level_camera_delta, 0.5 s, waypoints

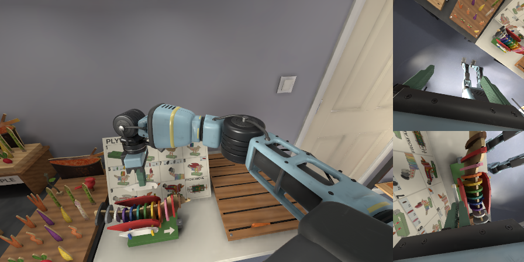R -182 424 357, 3 98 -17, 15 -17 -97, 5. L -400 139 11, 0 100 0, 88 0 48, 110. Base. Head -28 32. Camera 599, 0 53 85, 100 0 0

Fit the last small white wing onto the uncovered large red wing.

R500523498499500500495 L500500500 B500500500
